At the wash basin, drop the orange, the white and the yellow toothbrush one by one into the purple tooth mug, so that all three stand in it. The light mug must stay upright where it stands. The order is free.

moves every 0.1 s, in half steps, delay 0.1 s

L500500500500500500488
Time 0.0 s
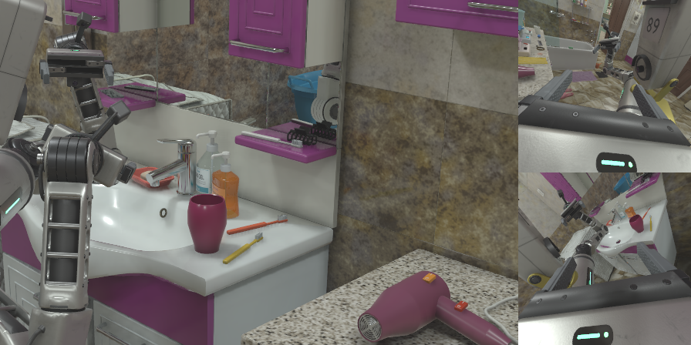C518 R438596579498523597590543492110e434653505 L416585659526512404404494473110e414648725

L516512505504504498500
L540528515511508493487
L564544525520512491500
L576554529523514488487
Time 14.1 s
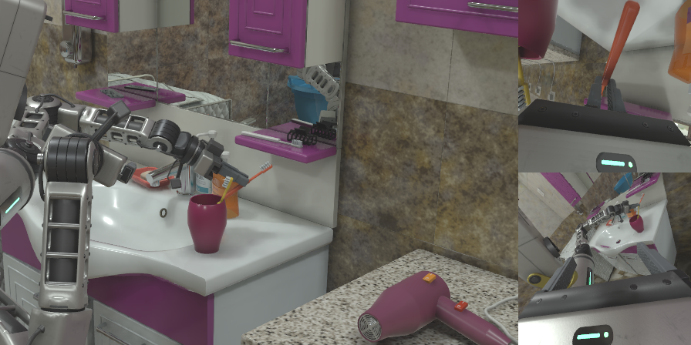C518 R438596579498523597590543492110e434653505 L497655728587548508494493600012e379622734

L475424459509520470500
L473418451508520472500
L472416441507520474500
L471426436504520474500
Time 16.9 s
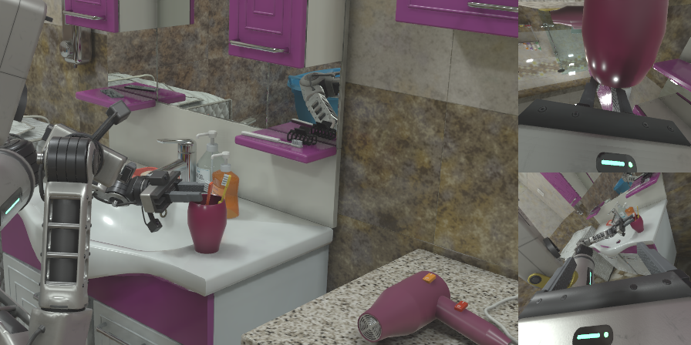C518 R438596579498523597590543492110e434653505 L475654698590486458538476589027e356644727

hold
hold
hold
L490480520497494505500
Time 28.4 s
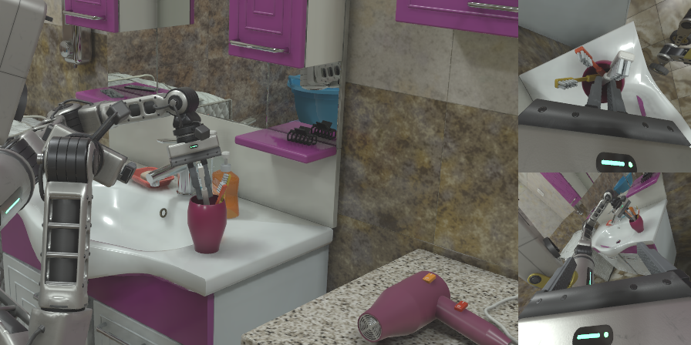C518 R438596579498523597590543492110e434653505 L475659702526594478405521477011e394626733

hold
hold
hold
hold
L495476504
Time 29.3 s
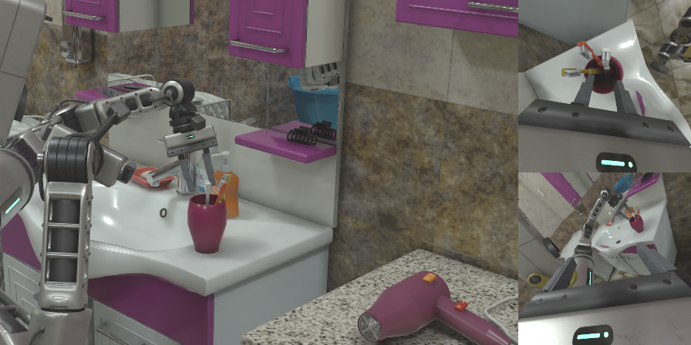C518 R438596579498523597590543492110e434653505 L472652705527594478405522477037e392627733

L465456528502500501500
L479476515
L492492505
hold
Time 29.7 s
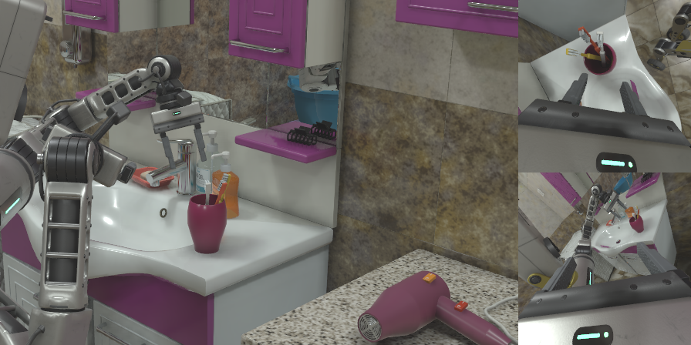C518 R438596579498523597590543492110e434653505 L465642711526594478405521477059e390628734

hold
hold
hold
hold
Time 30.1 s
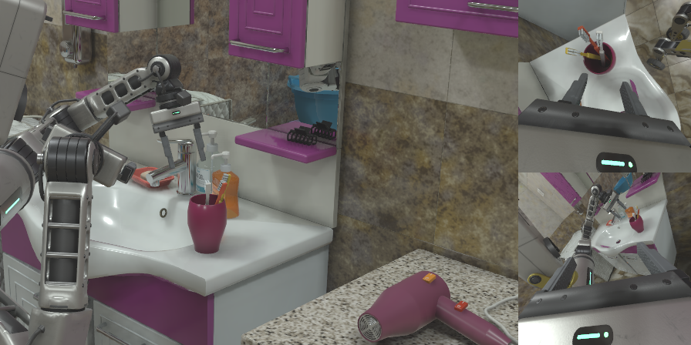C518 R438596579498523597590543492110e434653505 L465642711526594479405521477059e390628734

hold
hold
hold
hold
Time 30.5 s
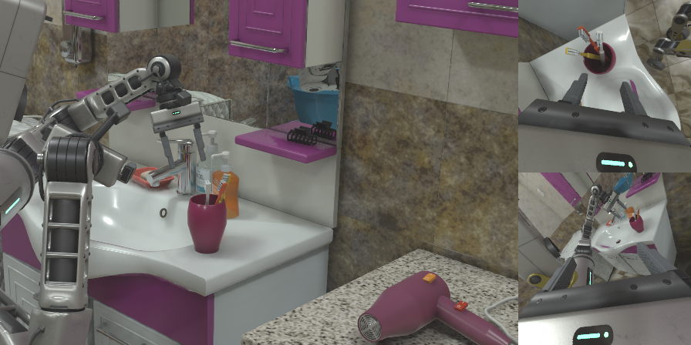C518 R438596579498523597590543492110e434653505 L465642711526594479405521477059e390628734

done
